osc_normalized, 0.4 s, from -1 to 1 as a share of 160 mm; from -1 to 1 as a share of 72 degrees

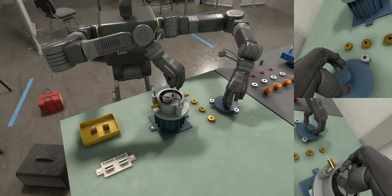R 473 132 972, 4 6 -100, 63 77 7, 0, tips 15 38 123, 16 61 124, 7 43 68, -10 40 61, -21 40 55. L 471 385 845, 0 0 -100, -73 68 0, 28, tips 15 -25 124, 24 -68 125, 6 -68 125, -10 -43 56, -22 -42 51. Base. Camera 1037 -51 1417, -76 10 -65, 17 98 -5

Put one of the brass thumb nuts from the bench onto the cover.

[0.075, -0.286, 0.313, -0.038, 0.024, -0.066, 0.86, -0.006, -0.047, 0.015, -0.003, 0.008, 0.004, -0.003, -0.002, 0.037, 0.001, -0.002, 0.036, -0.004, -0.006, 0.024, 0.000, 0.000, 0.000, 0.000, 0.000, 0.000, 0.73, 0.000, 0.000, 0.000, 0.000, 0.000, 0.000, 0.000, 0.000, 0.000, 0.000, 0.000, 0.000, 0.000, 0.000, 0.000, 0.000, 0.000, 0.000]
